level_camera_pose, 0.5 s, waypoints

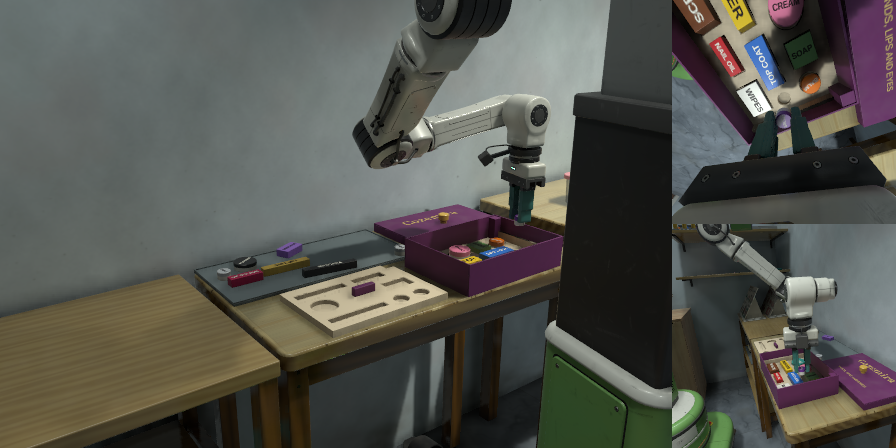R 397 434 1350, 0 100 0, -32 0 95, 22. Base. Camera 535, -1 31 95, 100 2 0
R599609587500600500468500595022 B500500500

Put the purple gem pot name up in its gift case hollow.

R599621587500600499468501595020
